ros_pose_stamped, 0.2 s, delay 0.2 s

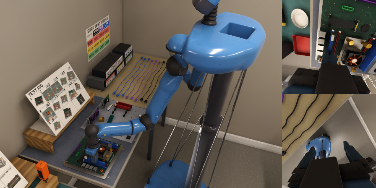R 360 -411 95, 0 0 -100, -29 -96 0, 94. L 330 599 64, 0 -1 -100, 24 -97 1, 5. Base. Camera -344 1247 1178, 42 -70 -58, -83 -55 5
right_pose: {position: {x: 0.3598, y: -0.4110, z: 0.0954}, orientation: {x: -0.989, y: 0.148, z: -0.001, w: 0.002}}
right_gripper: {position: 0.0940}
left_pose: {position: {x: 0.3301, y: 0.5986, z: 0.0645}, orientation: {x: 0.993, y: 0.122, z: 0.000, w: 0.003}}
left_gripper: {position: 0.0048}
base: {forward: 0.0000, left: 0.0000, turn_left: 0.000}

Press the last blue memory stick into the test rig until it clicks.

right_pose: {position: {x: 0.3598, y: -0.4111, z: 0.0954}, orientation: {x: -0.989, y: 0.148, z: -0.001, w: 0.002}}
left_pose: {position: {x: 0.3304, y: 0.5988, z: 0.0514}, orientation: {x: 0.993, y: 0.122, z: 0.000, w: 0.002}}
left_gripper: {position: 0.0000}
base: {forward: 0.0000, left: -0.0001, turn_left: 0.000}
